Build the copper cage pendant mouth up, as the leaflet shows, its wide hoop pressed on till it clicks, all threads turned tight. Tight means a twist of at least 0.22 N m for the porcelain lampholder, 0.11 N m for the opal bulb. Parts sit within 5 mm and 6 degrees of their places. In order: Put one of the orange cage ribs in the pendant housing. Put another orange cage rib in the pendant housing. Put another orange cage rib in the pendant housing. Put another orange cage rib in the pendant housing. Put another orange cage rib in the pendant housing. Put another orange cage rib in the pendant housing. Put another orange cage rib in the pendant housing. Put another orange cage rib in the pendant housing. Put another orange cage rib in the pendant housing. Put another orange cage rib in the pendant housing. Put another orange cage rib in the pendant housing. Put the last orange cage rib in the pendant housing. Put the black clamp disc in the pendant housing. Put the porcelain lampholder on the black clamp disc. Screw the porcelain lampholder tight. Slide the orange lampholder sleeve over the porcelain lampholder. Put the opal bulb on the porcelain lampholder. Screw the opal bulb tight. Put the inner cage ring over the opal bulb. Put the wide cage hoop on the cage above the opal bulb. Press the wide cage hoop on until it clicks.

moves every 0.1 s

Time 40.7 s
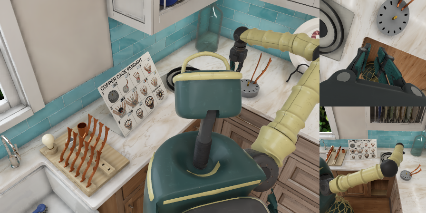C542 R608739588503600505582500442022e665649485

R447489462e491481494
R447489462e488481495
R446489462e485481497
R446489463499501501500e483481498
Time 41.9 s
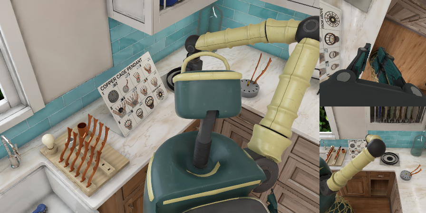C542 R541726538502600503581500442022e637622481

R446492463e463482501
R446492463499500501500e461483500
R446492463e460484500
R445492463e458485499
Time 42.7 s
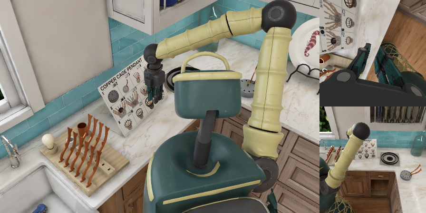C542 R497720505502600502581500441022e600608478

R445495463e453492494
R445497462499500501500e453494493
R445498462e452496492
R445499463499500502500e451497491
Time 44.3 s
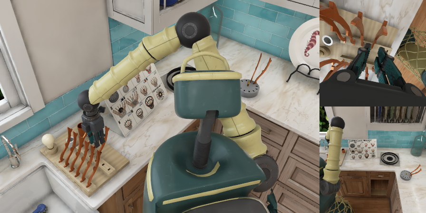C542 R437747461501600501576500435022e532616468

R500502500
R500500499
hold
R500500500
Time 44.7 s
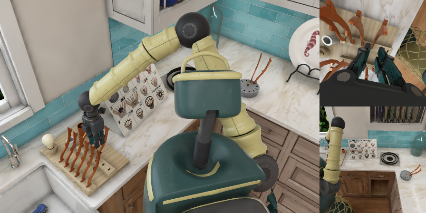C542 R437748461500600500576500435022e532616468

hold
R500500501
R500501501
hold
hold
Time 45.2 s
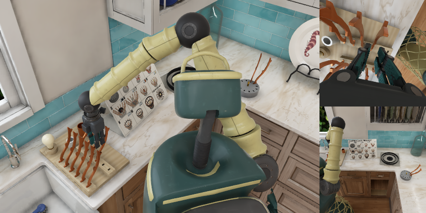C542 R437748462500600500576500435022e532616468

hold
R503503503499500500500
R507506507
R511510511
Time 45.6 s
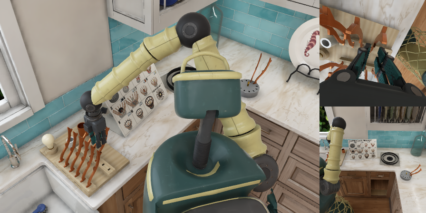C542 R438750464500600500576500435022e532617469

R513512513499499500500
R510510511
R507507509
hold
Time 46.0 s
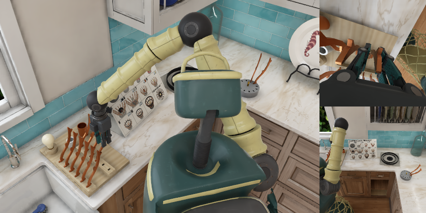C542 R442754468500600498577499436022e534618473

hold
R500499500501500500478
Re502501502
hold
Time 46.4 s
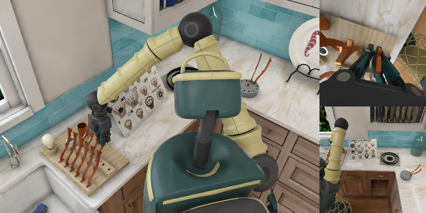C542 R442754468500600499577500436005e535618473

hold
hold
hold
R500494499
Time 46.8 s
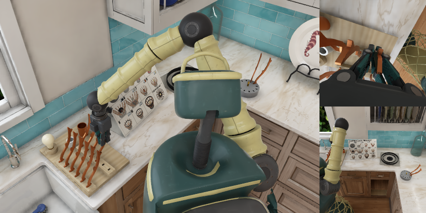C542 R442754468500600499577500436005e535619474

R500486499
R500477500
R500472500
R500476500499500500500
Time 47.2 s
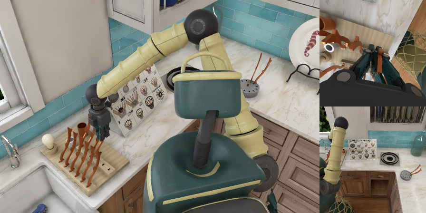C542 R442744468500600499577500436005e539615472

R500484500e509497502
R500492500e505499502
Re501500501
hold
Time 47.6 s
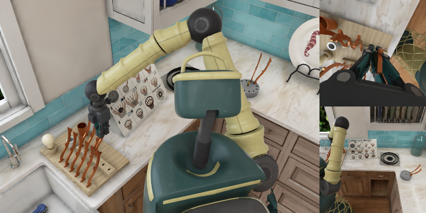C542 R443741468500600499577499436005e541614472

hold
R506500503500501500500
R514500507500502500500
R527498512500503501500e523493504
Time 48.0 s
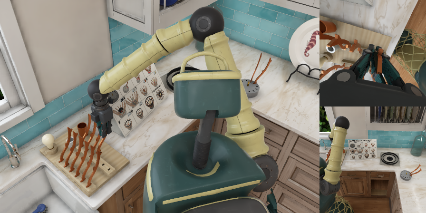C542 R446741470500600499575499434005e543613472

R538497518500504500500e533491506
R549498524500505500500e541491507
R555499529500506499500e546491506
R558499532500506499500e548492506
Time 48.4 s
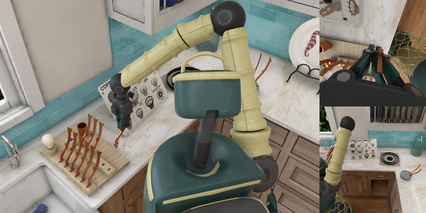C542 R468740482499600499570500428005e561609475

R558498533501507499500e549494505
R558499533501507499500e549495503
R558499533500507499500e547497501
R558499533500507499500e548499500
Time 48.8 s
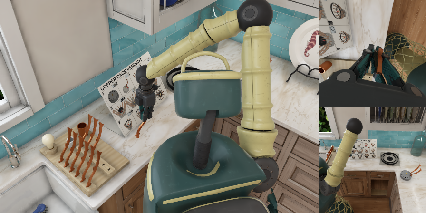C542 R493740497499600499562500422005e583607478

R558499534501507498500e547500499
R558499534501507498500e546502499
R557499534501506498500e546503498
R557499534501506499500e544505496
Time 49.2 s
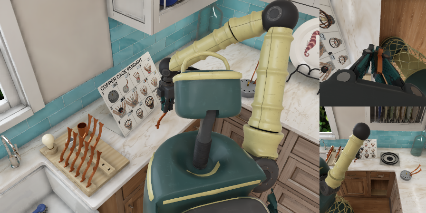C542 R517740512500600500554500416005e604609478

R557499534500507499500e543506494
R557499534500507498500e541507494
R557499534501507498500e539508494
R557499534501507498500e538508494
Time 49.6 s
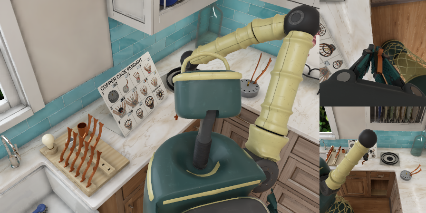C542 R542740527501600500545500411005e624612477

R557499534501506499500e536510494
R557500535501506499500e534511494
R558500535501507498500e532512494
R557499535501507498500e529512494
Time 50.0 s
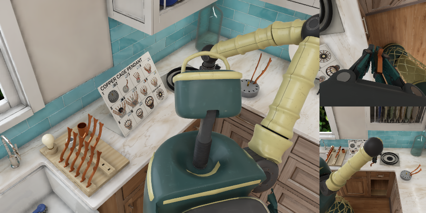C542 R566740543501600500536500407005e640618474

R557499535501507498500e527513495
R557499535501507498500e525513497
R557499535500507499500e522514498
R557499535500507499500e520514499
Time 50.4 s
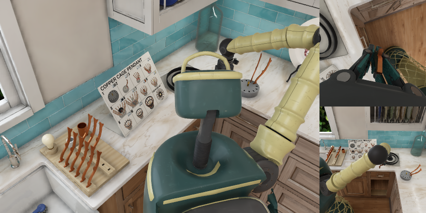C542 R591740558502600500526499404005e652624473

R557500535501507498500e518515500
R557499535501506498500e516514502
R557500535501506498500e514515504
R557500535501507498500e512516506
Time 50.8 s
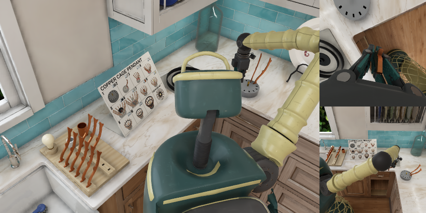C542 R612740571503600500518500402005e660632474

R557500535501507499500e510517508
R557500536501507499500e507517511
R557501536501507498500e505519513
R557501535500507498500e503520516
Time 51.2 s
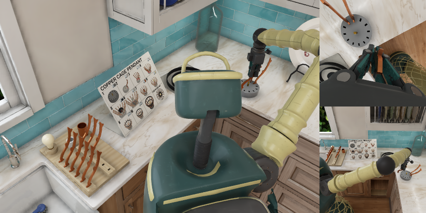C542 R639741589504600500506499400005e664640479

R557502534501507499500e502521517
R552503533501506499500e499522519
R546504530501506498500e497522520
R537505525501505498500
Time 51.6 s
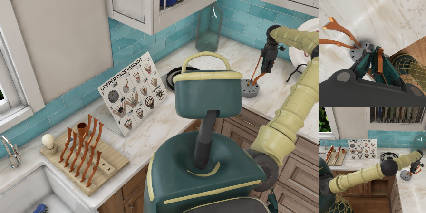C542 R661743603504600499497499400005e664650487

R528506518501504499500
R516507511
R506508506
hold
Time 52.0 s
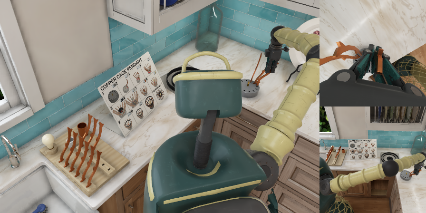C542 R667748607505600499494500400005e663656492

R499500500
hold
hold
hold
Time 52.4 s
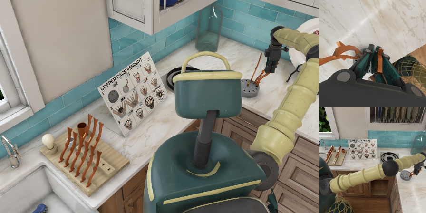C542 R667747607505600500495500400005e663656492

hold
hold
R498498499
hold
hold
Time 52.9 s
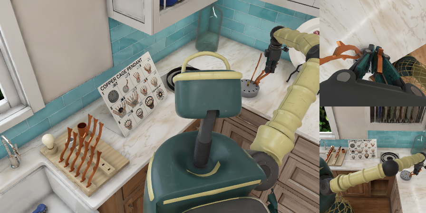C542 R667747607505600500495500400005e663655492

hold
R500499499
R500501498
R499502498
R499503499
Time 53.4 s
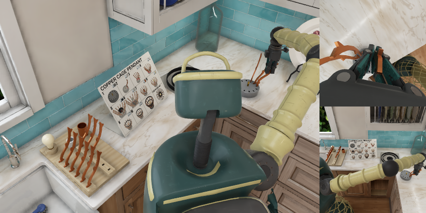C542 R667748607505600500495500400005e663656491

R499503500
R499503500
R499503499
R499504499
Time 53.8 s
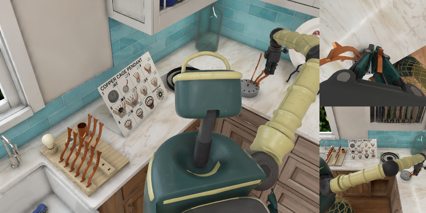C542 R667750607505600500495500400005e663656492

R499504499
R499504500
R500504500
R500503499
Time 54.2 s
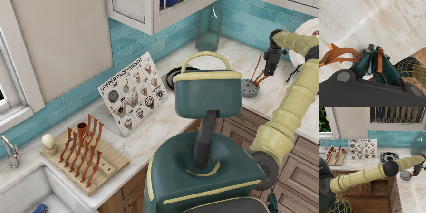C542 R667753607505600499495500400005e663657493

R499503499e503503499
R499504499
R499503500
R499501500
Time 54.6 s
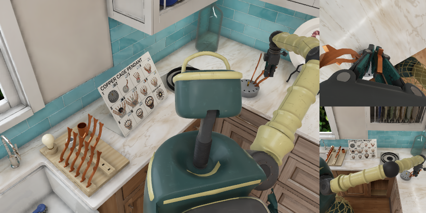C542 R667754607505600500494500400005e664658493

hold
R499499499
hold
R499499499500500500528
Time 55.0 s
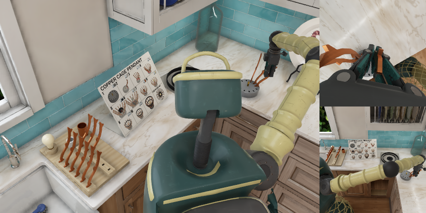C542 R667754607505600500495500400005e664658493

hold
hold
hold
hold
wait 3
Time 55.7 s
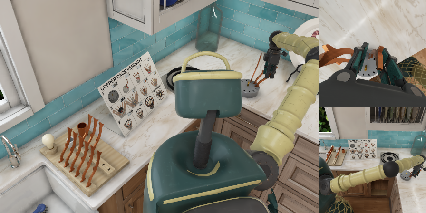C542 R667754607505600500495500400034e664658493

R494497500
R486493500500498500500
R474488498500496500500
R463484494500495500500e494484495
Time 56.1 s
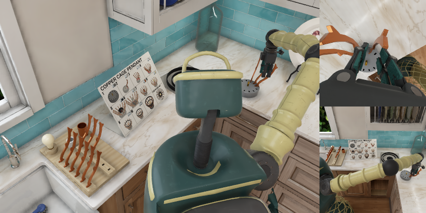C542 R659751606505600500498500400034e662655492

R452481488500494500500e493480492
R444481483500493500488e492476489
R441483477500492500500e492475488
R442485473500493500500e493475487
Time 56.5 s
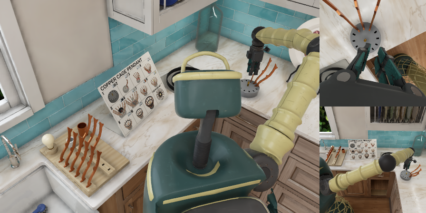C542 R639744599505600501508500400023e659645488

R443487471500494501500e492477487
R443487471499494501500e490478489
R442487470499493501500e488479490
R442487470499493501500e487480491
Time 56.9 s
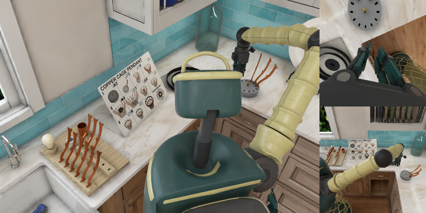C542 R612739585505600502519501402022e654635482

R443489469499494501500e486481492
R444489468499494501500e485481493
R444489468499494501500e484482494
R444489468500494501500e482483494
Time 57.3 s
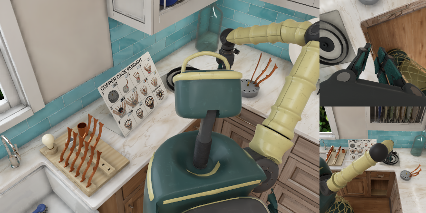C542 R588734570504600502528501404022e647626479

R443490467500494501500e480484495
R444490467499494501500e479484497
R444490467499494501500e478485498
R444491467499494501500e476486498
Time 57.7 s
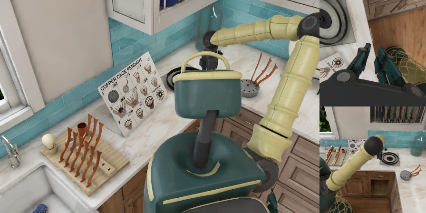C542 R564730555504600502536501407022e638618477

R444491467499494501500e474487499
R444491467499494501500e473487499
R444491467499494501500e471487499
R444491467499494501500e470488499
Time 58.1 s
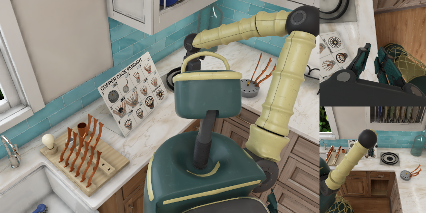C542 R541726540504600502545500410022e625612475

R443491467500495501500e469489499
R443492466500495501500e468490499
R444492466499494501500e466491499
R444492467499494502500e465492499
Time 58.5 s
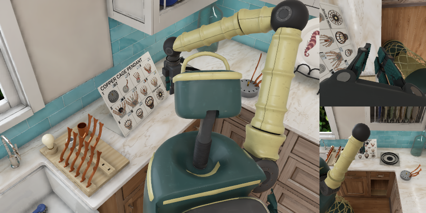C542 R518723525503600502552500415022e610607474

R444493467499494502500e464493499
R444493466499494501500e463494499
R443494466499494501500e461496499
R443494467499494501500e461497499
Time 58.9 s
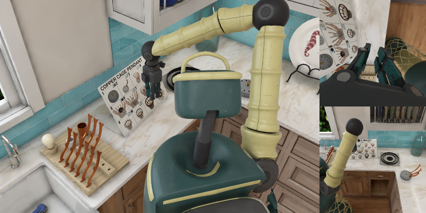C542 R494720510502600502559500419022e593603472

R443495466499494501500e460498498
R443496466499494502500e459499497
R443497466499494502500e458501496
R443498466500494501500e457503496
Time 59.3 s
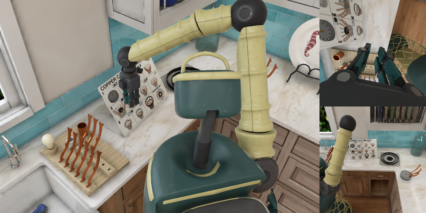C542 R471719495502600501566500425022e575603470

R443500466500494501500e456505496
R443501466499494501500e455506495
R444505466499495501500e453509495
R445510466499495501500e453511495
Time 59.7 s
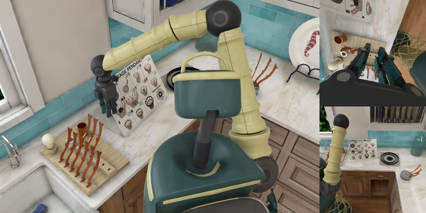C542 R447720479502600501572500431022e555605467

R449518469499495502500e454514496
R456526474500495502500e456517497
R467536481500496501500e461519500
R478542487e470523512
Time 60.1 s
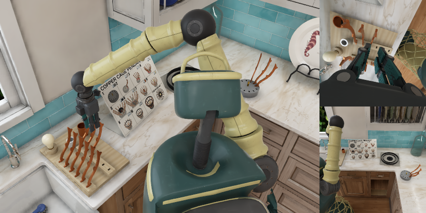C542 R431733469501600501576500436022e535612464

R488542493e481525521
R495537498e487520517
R498526499e492514512
R499516498e497510510
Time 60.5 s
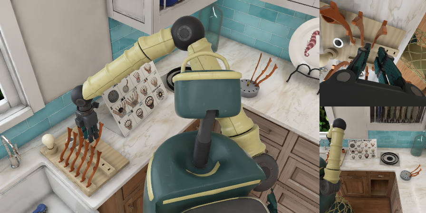C542 R429747467501600500576500436022e528621471

R500507499
R500502501
hold
R500500500
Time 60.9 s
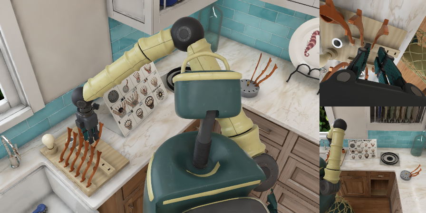C542 R429748468500600500576500436022e528622472

hold
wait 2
R500500501
hold
R500500500
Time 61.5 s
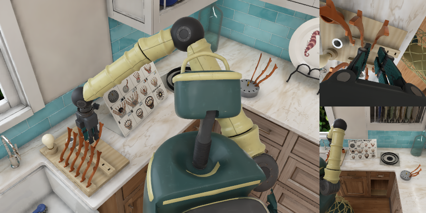C542 R429748468500600500576500436022e528622473

hold
hold
R503503503499500500500
R507506507499500501500
R511510512
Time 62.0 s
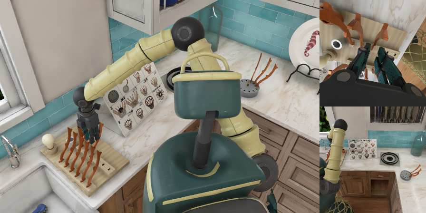C542 R430750469500600500576500436022e529623474

R513512514
R511510512
R507506508
R504503504
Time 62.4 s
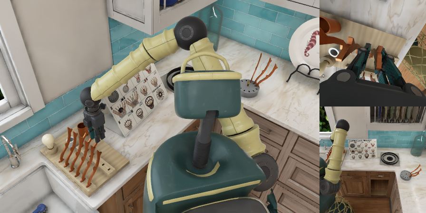C542 R434754474499600499576500436022e531624477

Re502502505
hold
R500500500499501500478
hold
